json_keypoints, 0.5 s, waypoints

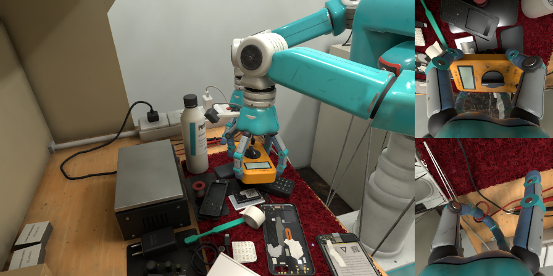R 512 -89 26, 7 10 -99, 49 -87 -6, 3, tips 0 -10 110, 84 0 118, 0 6 110, -82 0 119. L 565 98 73, 8 7 -99, 59 -81 -1, 94, tips 0 55 122, 53 0 123, 0 -52 123, -50 0 123. Camera 752 512 411, -18 -83 -52, -96 26 -7
{"right": {"points": [504.3, -100.5, 145.0, 506.5, -78.5, 26.5, 517.7, -98.5, 25.2], "thumb": [0.0, -10.4, 110.1], "index": [84.5, 0.0, 117.6], "middle": [0.0, 5.9, 110.0], "ring": [-81.8, 0.0, 119.5]}, "left": {"points": [555.6, 89.0, 191.8, 599.1, 51.8, 71.9, 531.6, 143.8, 73.1], "thumb": [0.0, 55.2, 122.5], "index": [53.1, 0.0, 123.4], "middle": [0.0, -52.4, 123.2], "ring": [-50.3, 0.0, 123.3]}}

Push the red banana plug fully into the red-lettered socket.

{"right": {"points": [503.3, -103.1, 154.6, 507.3, -81.6, 36.1, 517.2, -99.0, 35.0], "thumb": [0.0, 1.1, 101.6], "index": [77.9, 0.0, 120.6], "middle": [0.0, -11.1, 95.0], "ring": [-77.4, 0.0, 121.1]}, "left": {"points": [555.5, 89.1, 192.2, 594.5, 57.9, 72.4, 536.0, 137.7, 73.5], "thumb": [0.0, 20.2, 116.5], "index": [8.1, 0.0, 111.9], "middle": [0.0, -5.9, 109.7], "ring": [-3.8, 0.0, 107.8]}}
